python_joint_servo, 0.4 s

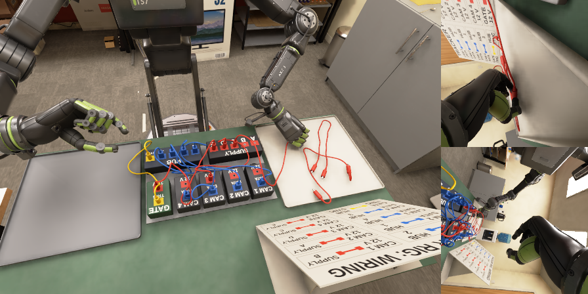R joints 60 33 -44 59 136 -87 -149, 567 -113 284, 44 84 -31, -83 51 22, 13, tips 15 27 124, 15 67 125, 6 43 74, -10 41 66, -22 39 59. L joints 38 56 -78 98 -5 -82 51, 451 450 7, -5 79 -61, -100 -6 0, 4, tips 17 -32 107, 18 -59 108, 7 -44 74, -10 -40 66, -22 -39 60. Torso joints 429. Base. Camera 848 23 625, -54 16 -82, 21 98 5
right.servo_j([1.042, 0.571, -0.760, 1.038, 2.378, -1.514, -2.599])
right.gripper.move(0.013)
right.move_thumb(0.015, 0.027, 0.124)
right.move_index(0.015, 0.067, 0.125)
right.move_middle(0.006, 0.043, 0.074)
right.move_ring(-0.010, 0.041, 0.066)
right.move_little(-0.022, 0.039, 0.059)
left.servo_j([0.672, 0.985, -1.357, 1.702, -0.085, -1.430, 0.888])
left.gripper.move(0.004)
left.move_thumb(0.017, -0.032, 0.107)
left.move_index(0.018, -0.059, 0.108)
left.move_middle(0.007, -0.044, 0.074)
left.move_ring(-0.010, -0.040, 0.066)
left.move_little(-0.022, -0.039, 0.060)
torso.move(0.429)
base.move(0.000, 0.000, 0.000)

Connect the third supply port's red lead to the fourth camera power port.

right.move_middle(0.006, 0.043, 0.075)
right.move_little(-0.021, 0.039, 0.059)
left.servo_j([0.671, 0.985, -1.358, 1.702, -0.085, -1.430, 0.888])
left.gripper.move(0.001)
left.move_thumb(0.018, -0.036, 0.104)
left.move_index(0.019, -0.055, 0.106)
left.move_middle(0.007, -0.044, 0.069)
left.move_ring(-0.010, -0.040, 0.061)
left.move_little(-0.020, -0.040, 0.056)
